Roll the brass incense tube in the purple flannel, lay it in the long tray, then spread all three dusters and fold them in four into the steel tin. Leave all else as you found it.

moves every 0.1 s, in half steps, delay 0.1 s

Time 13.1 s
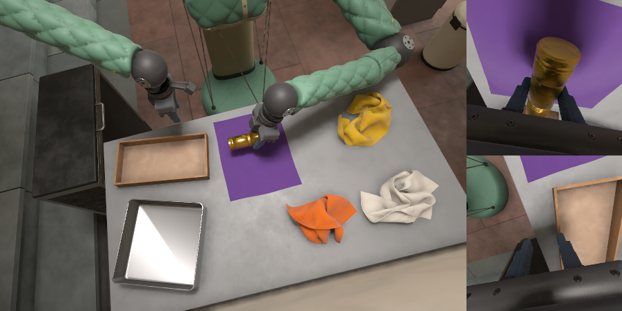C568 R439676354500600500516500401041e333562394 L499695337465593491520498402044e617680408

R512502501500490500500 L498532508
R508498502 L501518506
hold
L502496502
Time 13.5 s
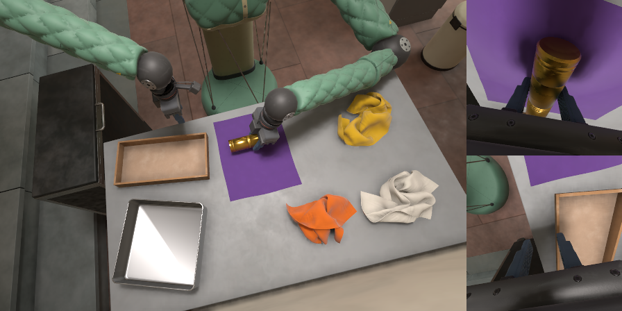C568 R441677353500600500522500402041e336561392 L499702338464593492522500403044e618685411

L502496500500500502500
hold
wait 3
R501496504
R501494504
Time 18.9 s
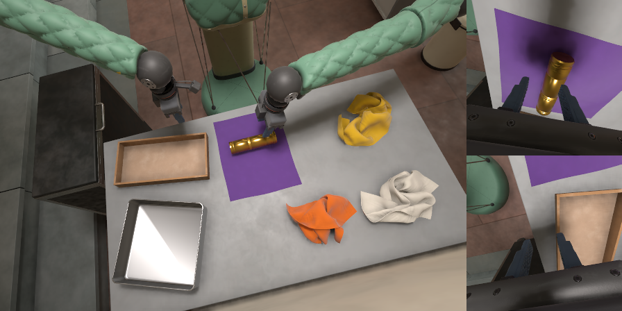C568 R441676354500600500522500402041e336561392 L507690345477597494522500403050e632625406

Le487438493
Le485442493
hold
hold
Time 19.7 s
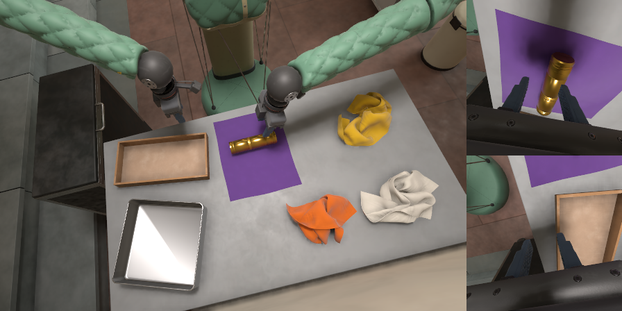C568 R443677354500600500522500402041e338560390 L507690347478597495522500403050e630610406

R589538506e596510421 L532510569504500482497
R583550506e574548416 L529516564504500482500
R569560505e567558423 L521522552504500482500
R554574506e569552430 L513534542506500483500
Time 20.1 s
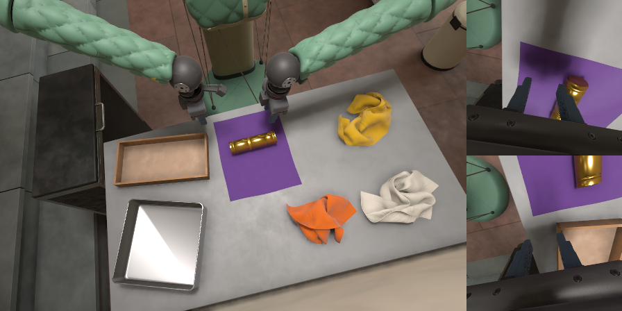C568 R460684355499600500522500402041e355562377 L513693359488599497522499403042e632606408

R544578506e569544440 L509542531504500484500
R527566506 L508540520502500490500
R515546505 L504530511501502494497
R505526503 L501522504
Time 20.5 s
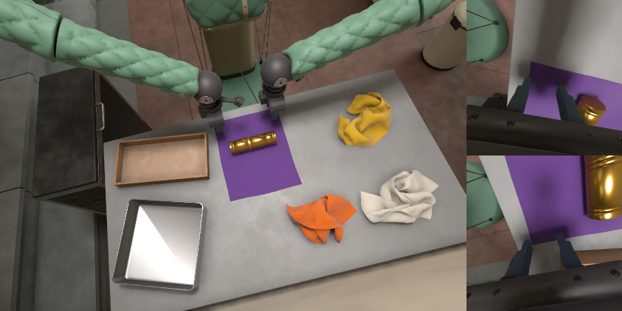C568 R469700355499600501522501402041e368570365 L516701366499600499522500403042e629606406

R501520504 L499518504500500498500
R499516504 L500514502
R500510502 L500510500
R500504500
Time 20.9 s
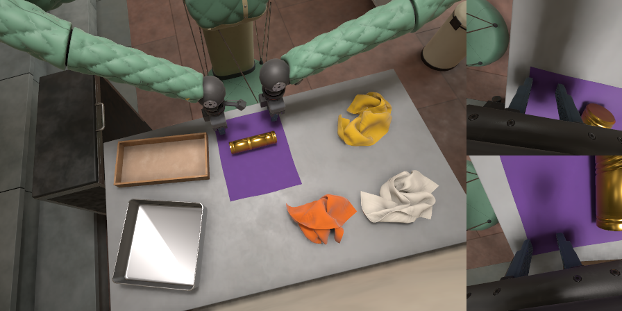C568 R470706356500600500522500402041e371572363 L516706366500600500522500402039e628609404

L502500502
R500500502500500500497
hold
hold
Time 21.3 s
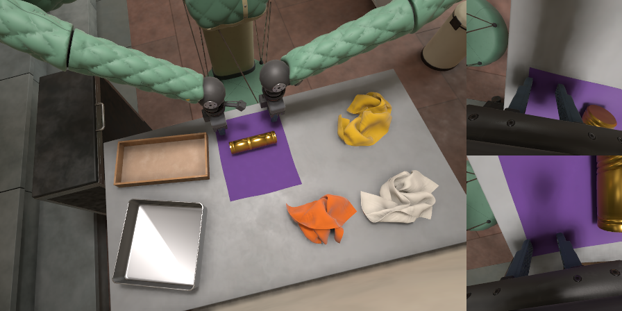C568 R470706356500600500522500402041e371573363 L516706366500600500522500402039e628609404

hold
R500500502
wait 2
R500500500500500500490 L500500500500500500490
R500500498500500500490 L500500498500500500490
R501500496500500500492 L501500496500500500490
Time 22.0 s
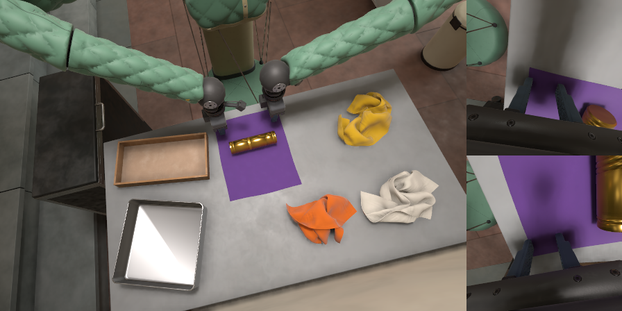C568 R470706355500600500522500402030e371573363 L516706366500600500522500402039e628609404

R501500496500500500490 L501500494500500500490
R501500494 L503500495
R501500494500500500491 L503500495500500500490
R501500494 L501500494500500500490
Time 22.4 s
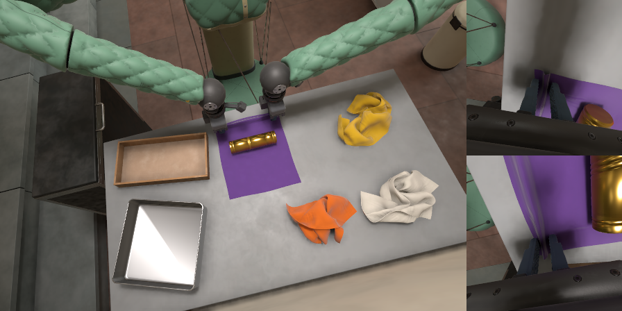C568 R470706354500600500522500402018e371573362 L516706365500600500522500402020e628609404

R501500496500500500495 L501500494500500500495
R501500496 L501500494500500500495
R501500494 L503500495
R501500494 L503500495
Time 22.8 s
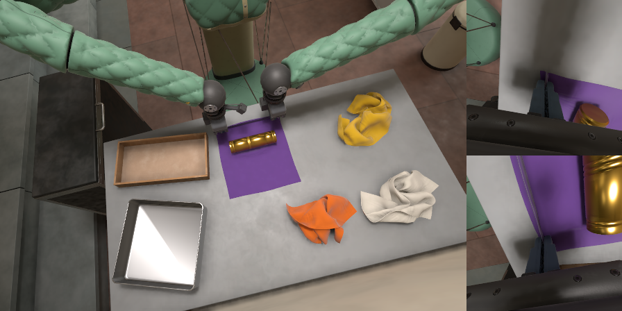C568 R470706353500600500522500402002e371573362 L516706363500600500522500402002e628610404

R501500496 L501500494
R500500498 L501500496
hold
hold
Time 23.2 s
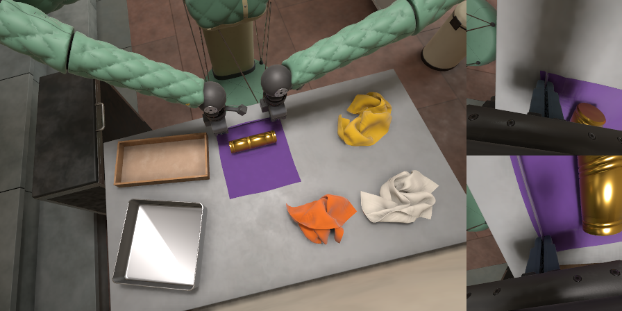C568 R471706352500600500522500402002e371573362 L517706362500600500522500402002e628610404

hold
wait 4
R500488500 L502488500e500492500
R500474500 L502476500
R500460498504500501500 L501460496504500501500
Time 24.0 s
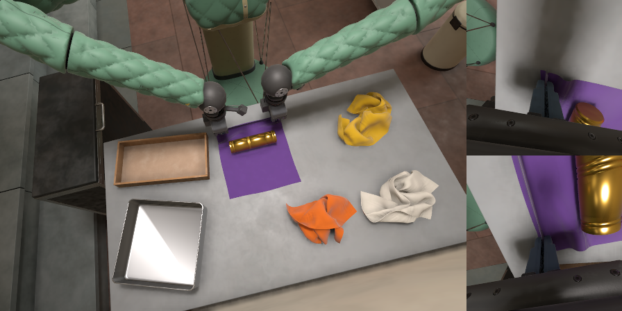C568 R471705351500600500522500402002e371573362 L517705362500600500522500402002e628609404

R501452494510500502500 L501452494510500502500
R505450485514500503500 L504450484514500503500
R505456477516500504500 L505456477516500504500
R507464469521500507500 L509464469520500504500
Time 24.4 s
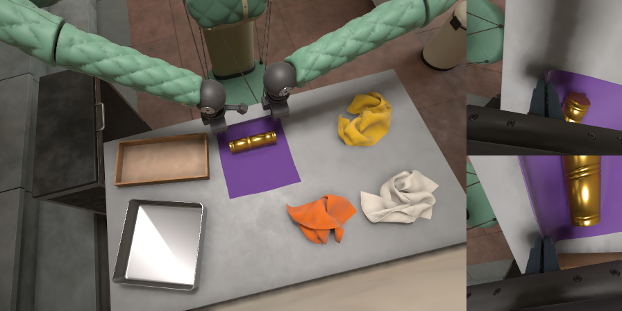C568 R471696349499600507522508403002e369570365 L517696359498600508522508403002e629605405

R508470467525500508500 L509470467525500506500
R510474463529500507500 L508472463529500507500
R508478463529500507500 L508478465529500507500
R507486469529500507500e524554466 L508486467527500506500e475522474
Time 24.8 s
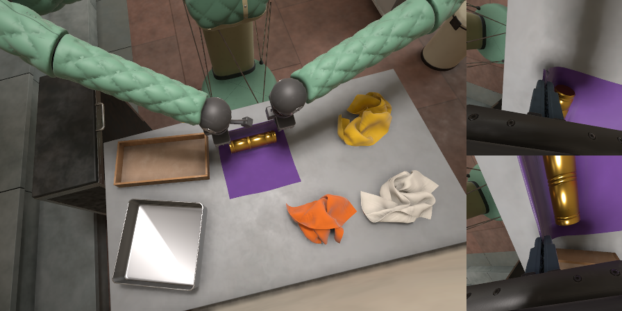C568 R473690341494596526521527406002e371573362 L519690351494596526521527406002e627606403

R506492473527500506500e518568465 L509494471529500507500e472526471
R502498482520500502500e515562471 L506500473529500507500
R500498492510500502500e512536482 L505504477527500506500
L505502487516500504500
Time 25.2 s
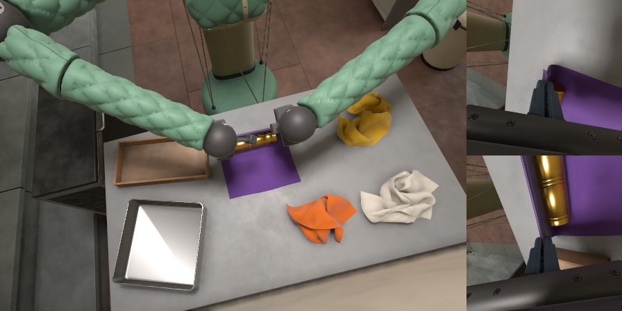C568 R474689336491590542520543412002e373583357 L521690345489588546519547414002e622610399

hold
L503496503500500500500
hold
hold
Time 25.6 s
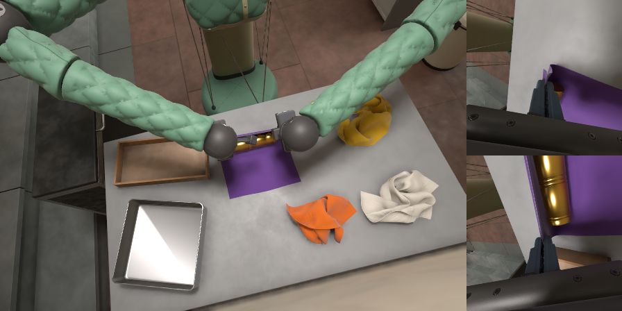C568 R474689336490590542520543412002e373584357 L521690343488586550519551416002e621613397

R502502492494500499500 L501502496502500498500
R504504484486500497500 L502504490504500499500
R505508477480500496500 L505508485506500499500
R508510473479500495500 L506510481506500501500
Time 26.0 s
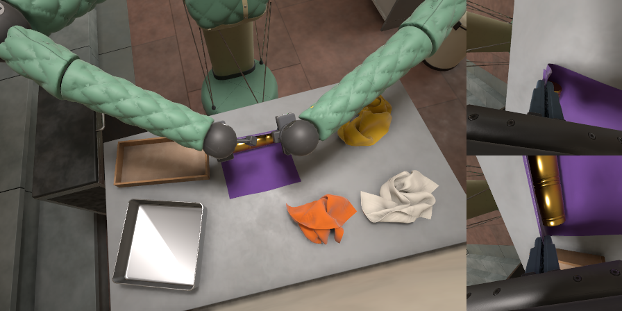C568 R474690333492593537521538410002e373583357 L521691342489585552519553417002e620613396

R509514471480500496500 L506514481506500501500
R506516475482500496500 L506514481506500501500
R504514482488500497500e509520490 L505512487
R502508490492500498500e509520490 L501508494502500500500
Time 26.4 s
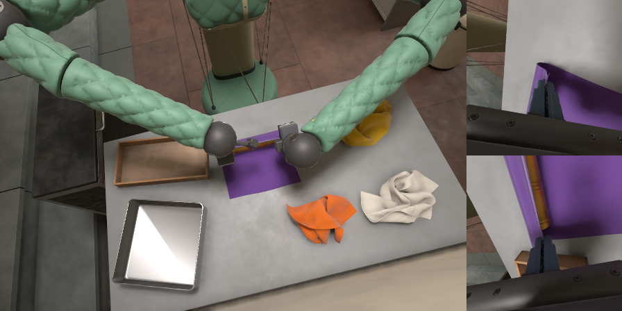C568 R476694327495597524522525406002e373582357 L522694337488582556518557420002e617617394

R501502496e510516490
R500498500e510512492 L502498502
Re510512492
hold
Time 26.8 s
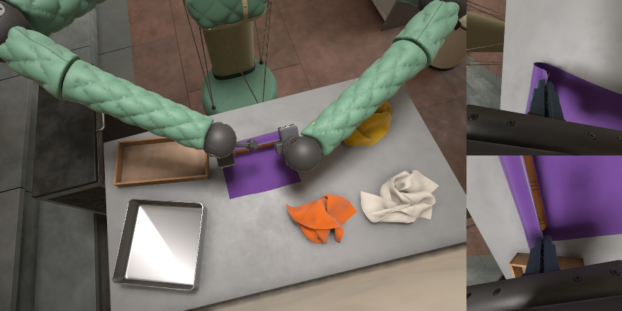C568 R476695326496597522522523405002e373583357 L523695337488582556518557420002e616618393

R500496502500500502524 L502498500500500500524
R500498502
hold
hold
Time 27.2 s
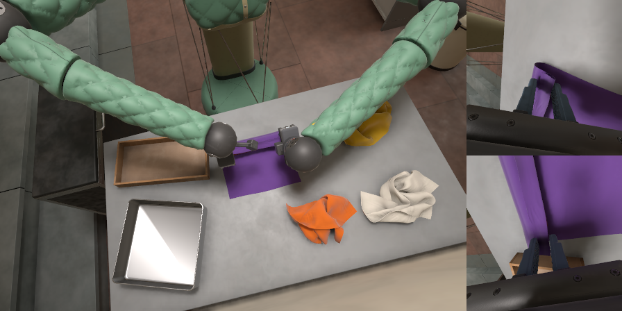C568 R476695326495597522521523405026e373583357 L523695336488582556518557420026e616618393

R502496502498500500485 L500494502500500500485
R503490497494500499500 L501490496496500499500
R504482491490500498504 L503486488492500498504
R505474487486500497500 L504478482486500497500
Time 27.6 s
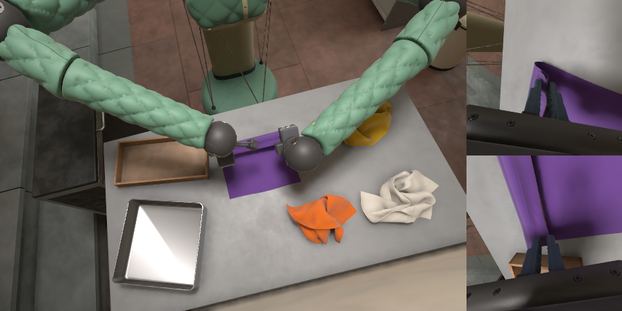C568 R476694325496598520522520404011e373582357 L523694336488583555519556419011e616617393

R503472486484500496523 L504474480482500496523
R501466486482500496500 L504468480477500495500
R499464487484500496504 L504468482473500494505
R496464489486500497500 L501466486473502494500
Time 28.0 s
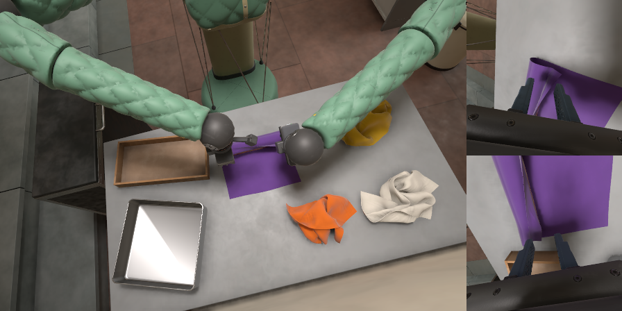C568 R477688322498600509522509403038e372578360 L523689331491590543520544412038e617613394

R494466492488500497500 L501466488475502494500e499472504
R493474494490500498500 L498474491479500495500e496476501
R495480497 L499482496486500497500
R498490500496500499500 L500492500494500499500
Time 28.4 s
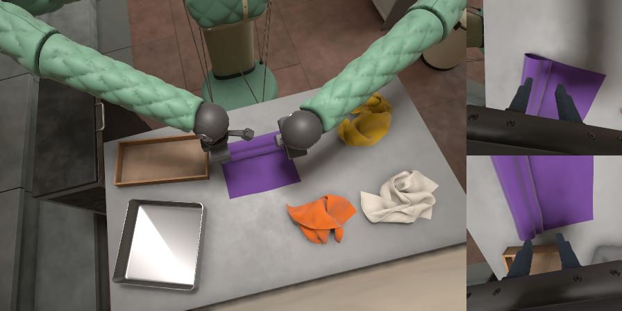C568 R475682320500600501522501402038e368574363 L523683329495596527521527406038e619605397

hold
hold
L500496502
hold
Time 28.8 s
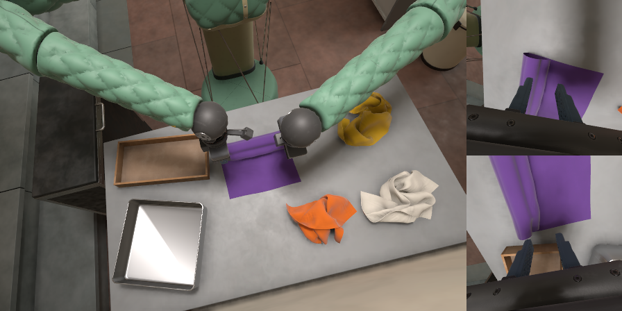C568 R475682320501600500522500402038e368573364 L523683328495597526521526406038e619604397

hold
hold
R502496502
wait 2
R482492506500506500505 L493498513496500499500
R461486510500514500511 L483498523492500498500
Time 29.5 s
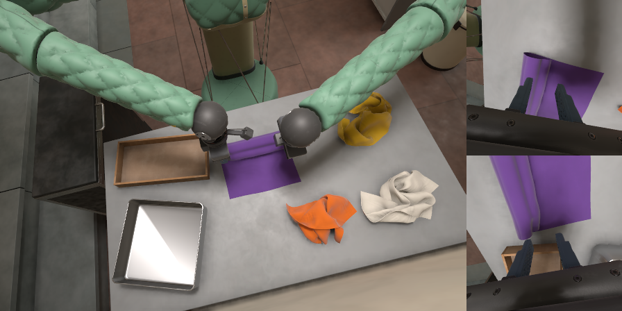C568 R475682320501600500522500402038e368573364 L523683328495596526521526406038e619604397

R440480513500522500500e457506519 L472498533490500498500
R427476514500526500517e445506526 L467500536488500497497
R420476517500528500500e440506531 L463504537486500497500
R422476517500528502505e443504534 L463506535486500499496
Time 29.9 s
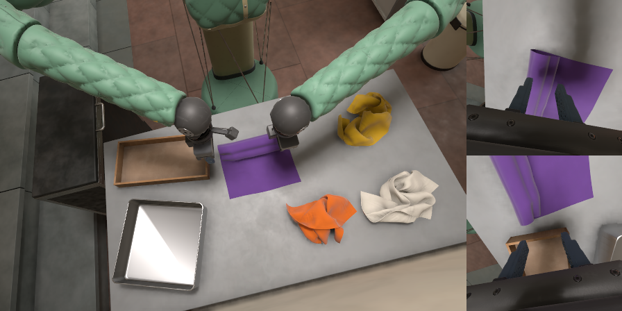C568 R464679322501600500508500400055e357572370 L518683334497598519522520404037e619602398

R424478518502528502500 L463508535486500499500
R428476519500528500500 L466508533488500497500
R428476521500532500500 L465508529490500498500
R428478521500534500500 L463512528492500498500
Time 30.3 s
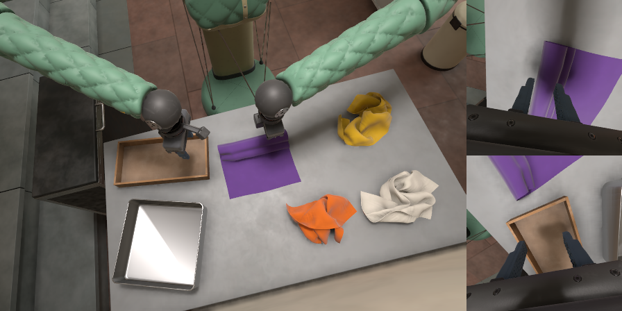C568 R448674325501600500487500401060e342571380 L510685341499600509522509403033e617600397

R427478522502536502500 L463520528492500498500e474504480
R432480521502536502500 L463524527492500498497e470506477
R440482521500532500500 L468524522494500499500e476508480
R449484519500528500500 L471522518494500501500e476514480
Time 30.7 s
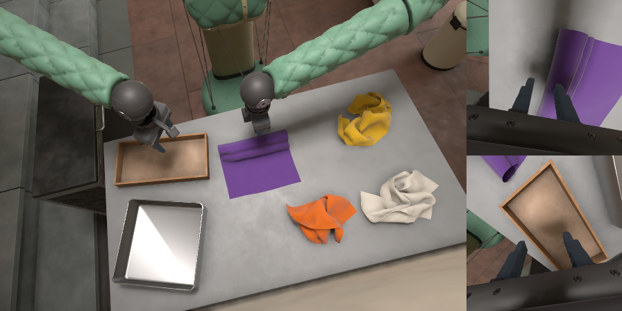C568 R432670329500600500463500407060e329572391 L502690346500600504522503403033e613599394

R459486517500522502500 L478516514
R475488513500516502500 L486512509498500500500
R488494508 L496518501498500500500
L501520494
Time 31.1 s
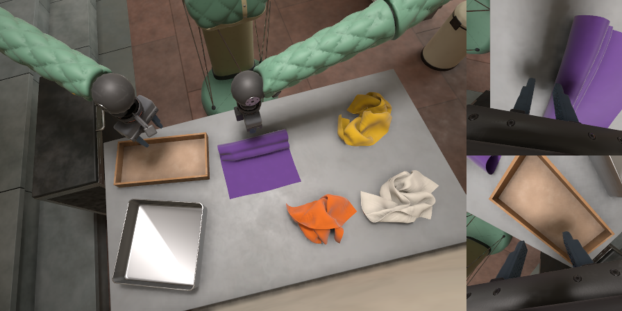C568 R423668332500600499447500415060e322574398 L497694349501600501522501402030e609600391

L503514495
hold
R501496504
hold
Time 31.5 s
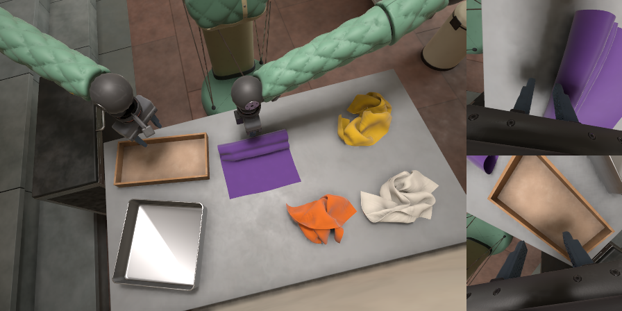C568 R422668332500600500447500415060e321574399 L497697347501600500522500402030e609602390

L502496500
L504494491
L506492481
L508490475
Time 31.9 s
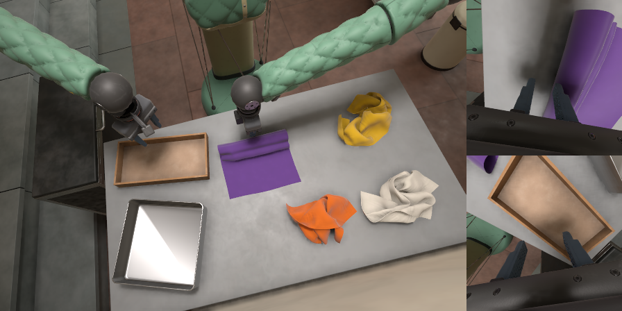C568 R422668333500600500447500415060e321574399 L497697347501600500522500402030e609602390

L508492475
L508494475
L506496473
L506498475
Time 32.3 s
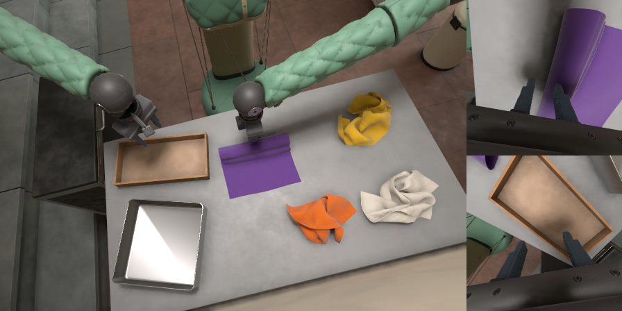C568 R422668333500600500447500415060e321574399 L498695341501600500522500402030e609602390

L508500475
L508500473
L508502473
L508504475e488508491
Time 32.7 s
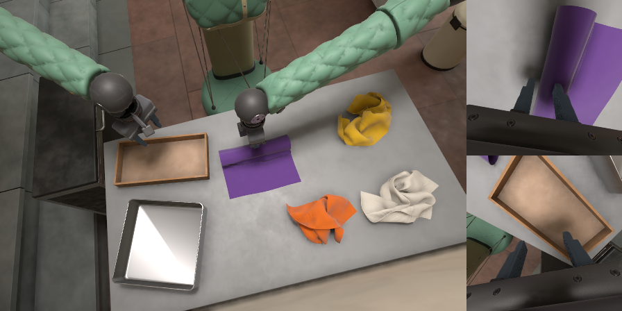C568 R422668333500600500447500415060e321574399 L500695335501600500522500402030e608603389

L507506477
L508510475
L507512479
L505512487
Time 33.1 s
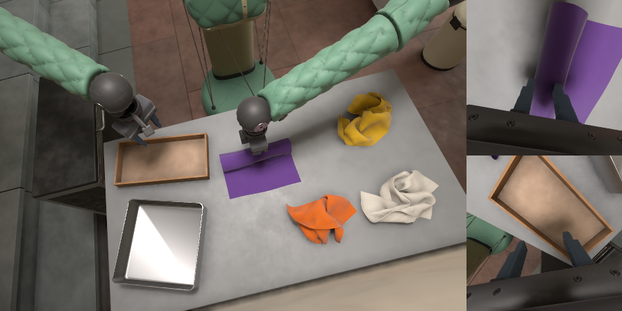C568 R422668333500600500447500415060e321574399 L501695329501600500522499402030e606603389

hold
hold
hold
hold
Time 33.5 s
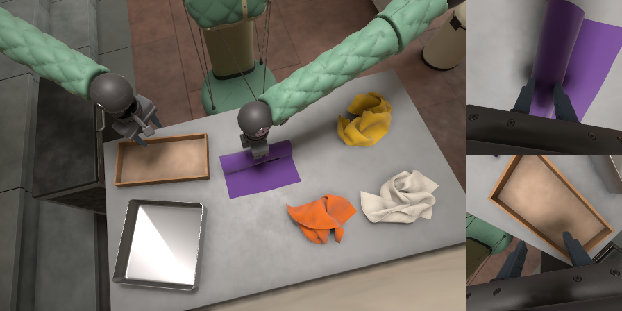C568 R422668333500600500447500415060e321574399 L501696327501600499522499402031e606604388

L503506495
L506504483
L507500477
L508492475500500500497
